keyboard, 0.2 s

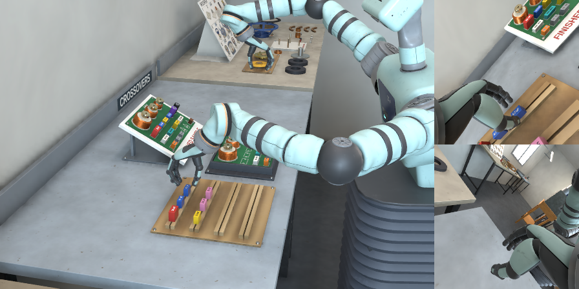R 155 544 1878, 0 100 0, 100 0 -4, 39, tips 12 13 105, 18 65 105, 3 65 105. L -69 635 1186, -1 100 -1, 98 0 -22, 27, tips 13 -20 105, 20 -59 105, 5 -59 105. Base. Camera 1538, 0 41 91, 100 -1 0

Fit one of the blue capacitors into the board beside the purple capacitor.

-
